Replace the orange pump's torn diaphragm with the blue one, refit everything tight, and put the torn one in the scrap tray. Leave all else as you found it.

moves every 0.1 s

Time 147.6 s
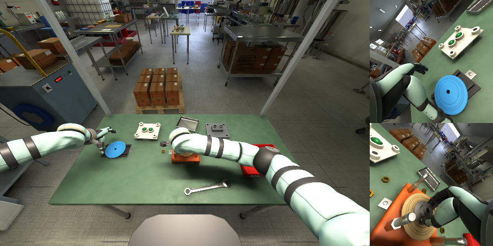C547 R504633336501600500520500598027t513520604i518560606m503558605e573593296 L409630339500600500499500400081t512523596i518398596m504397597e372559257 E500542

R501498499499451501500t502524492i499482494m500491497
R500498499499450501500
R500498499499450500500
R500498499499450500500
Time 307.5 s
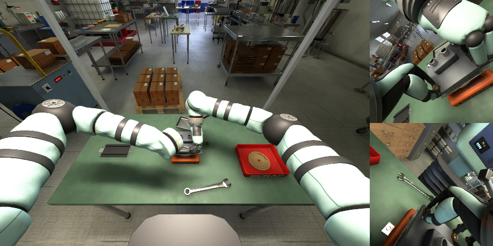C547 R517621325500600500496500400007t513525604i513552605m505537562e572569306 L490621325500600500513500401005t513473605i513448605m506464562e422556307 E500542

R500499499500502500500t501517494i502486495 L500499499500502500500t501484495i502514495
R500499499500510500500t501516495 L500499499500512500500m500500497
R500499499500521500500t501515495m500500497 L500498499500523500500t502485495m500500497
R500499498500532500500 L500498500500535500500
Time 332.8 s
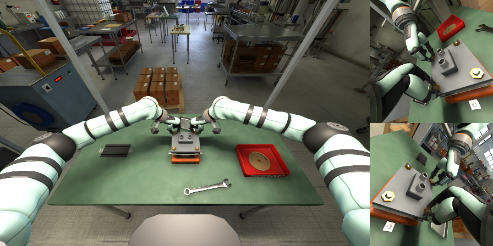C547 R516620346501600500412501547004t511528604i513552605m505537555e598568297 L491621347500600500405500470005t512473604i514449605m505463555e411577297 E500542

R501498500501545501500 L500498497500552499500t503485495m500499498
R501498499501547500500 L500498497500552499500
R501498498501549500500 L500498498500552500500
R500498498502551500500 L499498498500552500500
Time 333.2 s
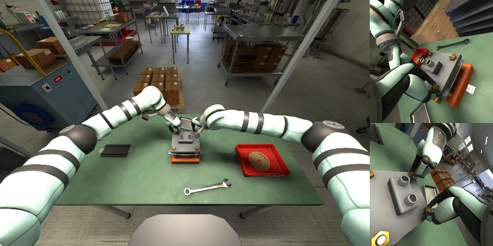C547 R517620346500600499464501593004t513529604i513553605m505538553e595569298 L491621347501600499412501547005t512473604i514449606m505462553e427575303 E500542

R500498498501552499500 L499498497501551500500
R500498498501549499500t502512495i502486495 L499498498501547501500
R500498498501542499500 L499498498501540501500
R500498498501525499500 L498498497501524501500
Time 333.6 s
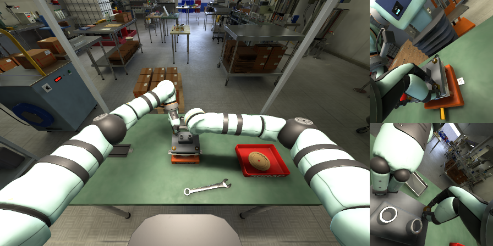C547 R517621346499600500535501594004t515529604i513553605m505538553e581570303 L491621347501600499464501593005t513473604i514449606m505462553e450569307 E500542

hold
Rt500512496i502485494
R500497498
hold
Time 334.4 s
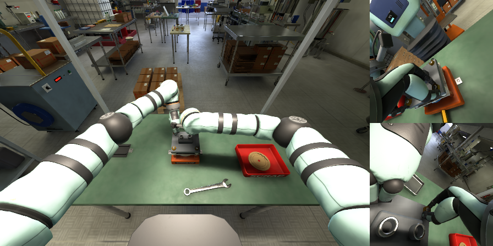C547 R517620346500600500542500591004t515528604i513553605m505538553e579570304 L491621347501600499471501596005t513473604i514449606m505462553e453568307 E500542

hold
hold
hold
Rt499510497i502488497 L498498498t502488496i501513495
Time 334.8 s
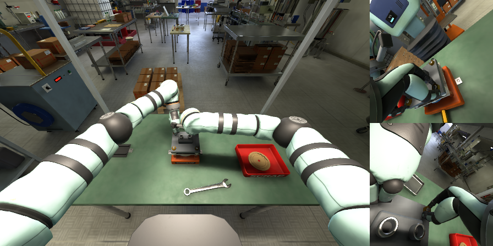C547 R517621346499600500542500591004t515528604i513553605m505538553e579570304 L491621347501600499471501596005t513473604i514449606m505462553e453568307 E500542

R500497498500498499500t500504499i501496499 L499498498500497501500t501496499i501505499
R500497498500488499500t500499500i500500499 L499498498500488501500t500501500i501500500
R500497499499476499500i500501500 L499497498501476500500t500501500i501499500
R500496499499462500500t500498500i500501500 L498497498501463500500t500502500i500499500
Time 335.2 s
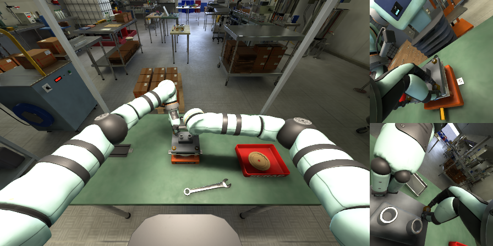C547 R517620346500600500524500597007t515527604i513555605m505538553e583571303 L491620347500600500454500589008t513475604i514447606m505462553e446570307 E500542

R500497499500452500500t500498500i500501500 L498497498500453500500t500502500i499498500
R500498499500449500500t500498500 L499498498500448500500t500503500i499497500
R500498499500449500500 L500498498500447499500i500497499
R500498500500450500500 L500498498500447499500t500501500
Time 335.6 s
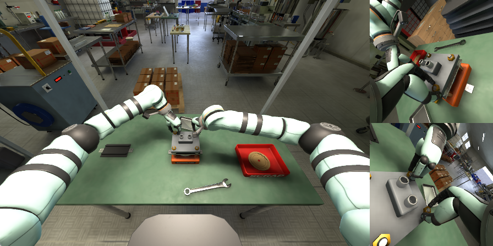C547 R517620346501600500451501587009t515525604i513556605m505538553e597570297 L491620347499600500406499533012t513478604i513444606m505462553e423577302 E500542

R500499499499453500500 L500498499500447499500m500501504
R499499499499455501500 L500498499500449499500i499499500m500500505
R499499498499455501500 L500498500501450499500m500500505
R500498498500453501500t499498500m500500501 L500499500501452499500m500500505
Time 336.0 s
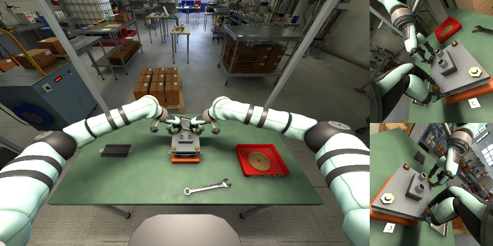C547 R516620346501600500406501535010t515525604i513556605m505538553e597568297 L491620347499600500410499456013t513478604i513443605m505462557e410576297 E500542

R500498499500449501500m500499505 L500498499500453499500m500500502
R500499499500447500500t498498500m500499506 L499498499500452499500m500500502
R500498499500447500500m500499505 L499499499501450500500m500500502
R500499499499447500500t499499500m500501503 L500500499500449500500
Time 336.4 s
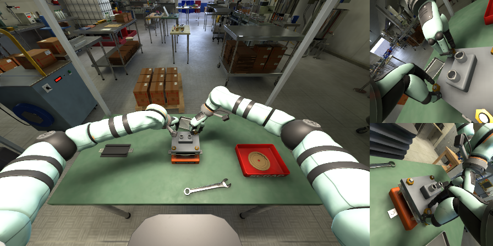C547 R517620346500600500409500458011t513523604i513556605m505536559e583571303 L491620347500600500463500407013t513478604i513443605m505463560e412577298 E500542

R500499499500447500500i500501500m500500502 L500499499500449500500
R500498499501451499500m500500502 L500499498501452501500
R501499498501458499500m500500502 L500499497501459502500m500501501
R501499497500475498500 L501499497500476501500
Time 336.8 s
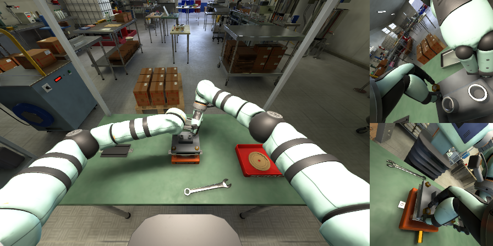C547 R517620346498600500461499408012t513522604i513557605m506536561e559567307 L491620347500600500533500406013t513478604i513443605m505463561e427580302 E500542

R501498497501491498500 L501499498500492501500
Rm500500501
R501499498500501499500
hold
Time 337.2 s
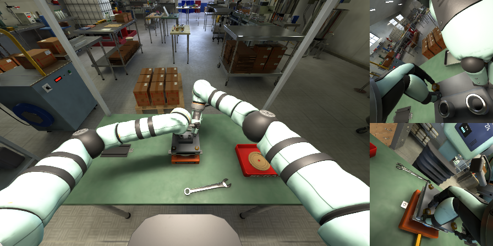C547 R517620346500600500468500405012t513522604i513557605m506536562e556567307 L491621347500600501539501408012t513478604i513443605m505464562e429580302 E500542

hold
hold
hold
hold
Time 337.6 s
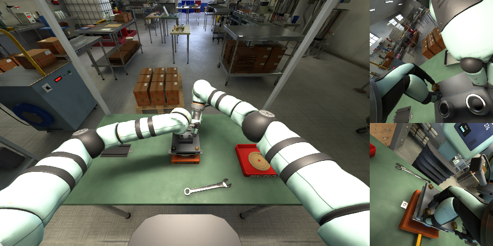C547 R517620346500600500468500405012t513522604i513557605m506536562e556567307 L491621347500600500539501408012t513478604i513443605m505464562e429580302 E500542

hold
hold
hold
hold
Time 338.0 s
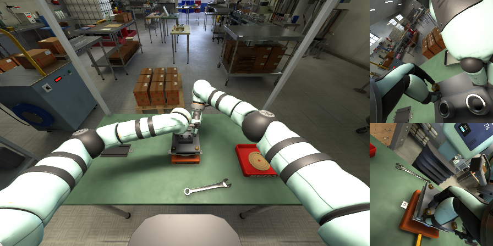C547 R517620346500600500468500405012t513522604i513557605m506536562e556567307 L491621347500600500539500408012t513478604i513443605m505464562e429580302 E500542

Rt500502500i500499500 Lt500498500i500502500
Rt500504500i500496500 Lt500496500i500504500
Li500505500
Rt499499500i500496500 Lt500496500i500505500
Ri500496500 Lt500496500i501504500
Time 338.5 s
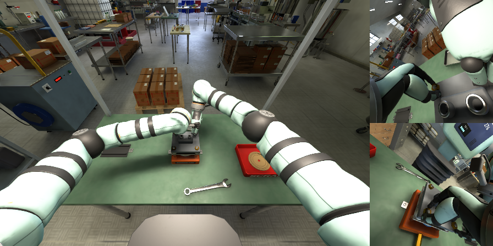C547 R517620346500600500468500405009t513524605i513554605m506536562e556567307 L491621347500600500539500408007t513475604i513446606m505464562e429580302 E500542

R500498498500501500500t500502500i500499500 L500498499500501500500t500498499i501503499
R500498498500512500500t501508498i501495498m500500499 L500498499500511500500t501493498i502509497m500500498
R500499498501525500500t501514496i502490496m500500497 L500498499500524500500t501487496i502514495m500500497
R500499498501538500500t501517495i502487496e544515495 L501498499500537499500t501486495i502514495
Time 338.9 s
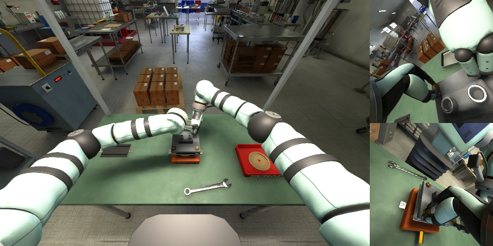C547 R517620346500600500450500413006t513525604i514550604m506537561e563568307 L491621347500600500522500402005t513473604i514449605m505464560e425580301 E500542

R501498497500548500500i502489496m500500497 L500498499500547499500t501485495i502514495m500500497
R500498497500552501500t503515495m500500497 L500498499500551500500
R499498497501553501500 L501498499500551500500m500500497
R500498497501554501500t505515495m500500497 L501498499500550499500
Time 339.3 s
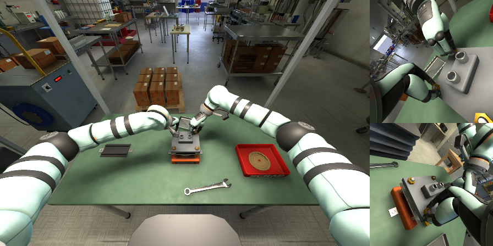C547 R516620346501600500404501472005t510526604i514550604m506537558e586574301 L491620347499600500450500413004t513473604i513449605m506463557e411577297 E500542

R500498498501553501500t506515495 L501498498500548499500
R500498498500550501500 L501498498500547499500m500500498
R500498499500548501500t506514496i501488496m500500498 L501498497500547499500
R500498499501546501500 L501498497500549500500
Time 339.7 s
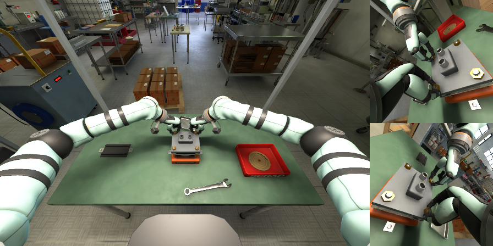C547 R516620346501600499412501547004t512527604i514551605m506537555e598571296 L491620347500600500405500469004t513473604i513449605m506463555e410575297 E500542

R501498499501544501500 L500498497500552500500m500499498
R501498499501546501500t504513496m500501498 L500498497500553499500
R501498499501549500500 L500498498500553500500
R500497498501552499500t501511496i502486495 L500498498501553500500
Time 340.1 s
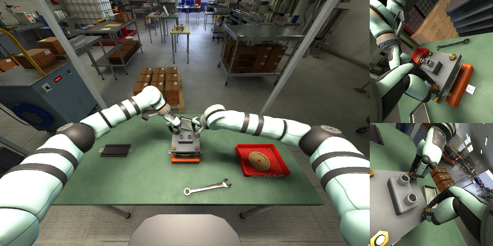C547 R517620346500600499463501593004t515528604i513552605m506538553e595572297 L491621347500600499411501546005t513473604i513449605m506462553e426574304 E500542

R500497498501553499500 L500498498501551500500
R500498497501549499500 L499498498500547501500
R500498497501542499500 L499498497501541501500
R500497498501525499500 L499498497501524501500
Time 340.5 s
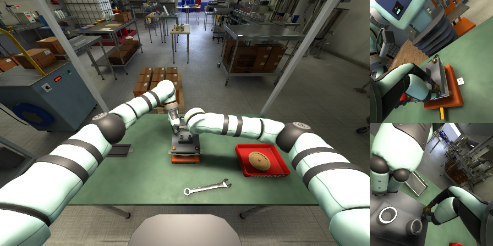C547 R517620346499600499535501594004t515528604i513552605m506538553e581574302 L491620347501600499464501593005t514473604i513448605m506462553e449568307 E500542

L499498497500508501500
hold
L499498497501500501500
hold
